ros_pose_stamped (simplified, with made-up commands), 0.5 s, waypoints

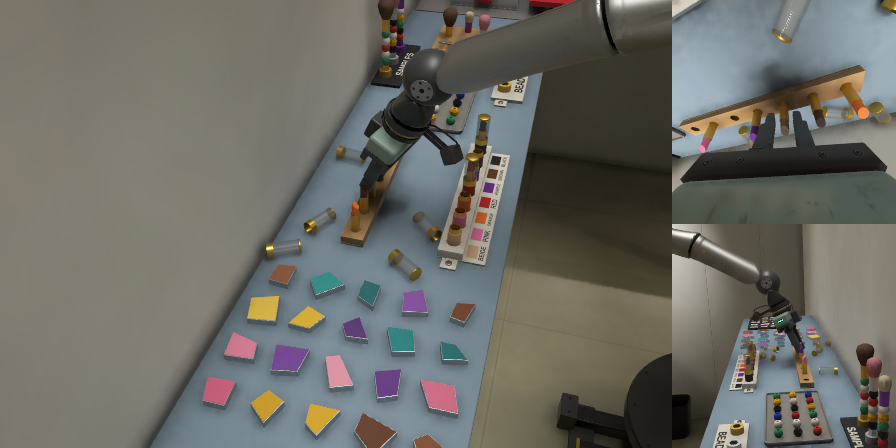R 742 158 51, 40 -10 -91, 26 97 0, 25. Base. Camera 500 1000 689, 26 -72 -64, -95 -32 -3
pose: {position: {x: 0.7420, y: 0.1584, z: 0.0511}, orientation: {x: 0.127, y: 0.970, z: -0.026, w: 0.207}}
gripper: {position: 0.0249}
base: {forward: 0.0000, left: 0.0000, turn_left: 0.000}

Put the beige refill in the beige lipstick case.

pose: {position: {x: 0.7419, y: 0.1583, z: 0.0507}, orientation: {x: 0.127, y: 0.970, z: -0.026, w: 0.207}}
gripper: {position: 0.0000}
base: {forward: 0.0001, left: 0.0000, turn_left: 0.000}
